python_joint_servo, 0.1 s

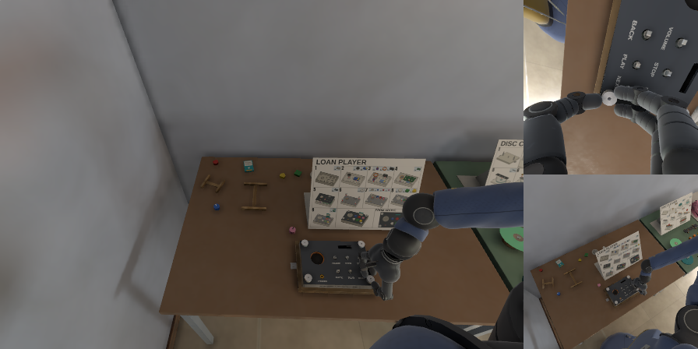R joints 67 80 -114 130 -52 -31 134, 355 -451 60, 1 1 -100, 100 -7 1, 17, tips 0 -25 159, 15 14 161, -15 17 162. Torso joints 909. Base. Camera 131 -27 924, 66 -15 -74, -23 -97 0
arm.servo_j([1.172, 1.389, -1.998, 2.261, -0.913, -0.549, 2.337])
arm.gripper.move(0.017)
arm.move_thumb(0.000, -0.025, 0.159)
arm.move_index(0.015, 0.014, 0.161)
arm.move_middle(-0.015, 0.017, 0.162)
torso.move(0.909)
base.move(0.000, 0.000, 0.000)

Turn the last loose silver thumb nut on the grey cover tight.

arm.servo_j([1.199, 1.381, -2.030, 2.258, -0.912, -0.546, 1.917])
arm.gripper.move(0.029)
arm.move_thumb(0.000, -0.028, 0.159)
arm.move_index(0.015, 0.024, 0.160)
arm.move_middle(-0.015, 0.023, 0.161)
torso.move(0.910)
base.move(0.000, 0.000, 0.001)
